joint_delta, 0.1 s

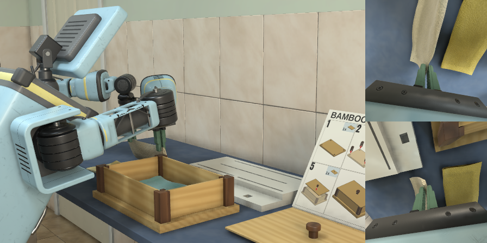R joints 134 -7 -91 58 -85 92 -25, 575 80 100, 7 -1 -100, -100 0 -7, 6. L joints 137 48 -95 94 96 -90 -45, 574 282 101, 9 -1 -100, -100 0 -9, 7. Torso joints 295. Base. Camera -398 -1456 503, 56 81 -17, 82 -57 -2

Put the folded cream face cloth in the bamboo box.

R531511520516521530508501 L536494509502529464510501 B500500500
